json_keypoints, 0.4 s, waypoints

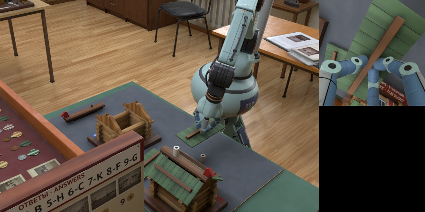R 170 -489 153, -23 0 -97, 97 0 -23, 9, tips 0 -16 146, 7 8 143, -7 8 143. Base. Camera 888 -1419 965, -61 60 -53, 69 72 2
{"arm": {"points": [197.1, -489.2, 269.6, 156.1, -488.8, 155.9, 183.9, -488.8, 149.5], "thumb": [0.0, -15.8, 146.2], "index": [7.3, 7.5, 143.5], "middle": [-7.4, 7.6, 143.0]}, "base": [0.0, 0.0, 0.000]}

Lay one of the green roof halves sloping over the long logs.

{"arm": {"points": [109.4, -570.9, 290.7, 42.2, -569.9, 190.8, 59.7, -570.0, 181.0], "thumb": [0.0, -6.1, 141.8], "index": [3.2, 1.4, 140.0], "middle": [-4.2, 2.7, 140.3]}}
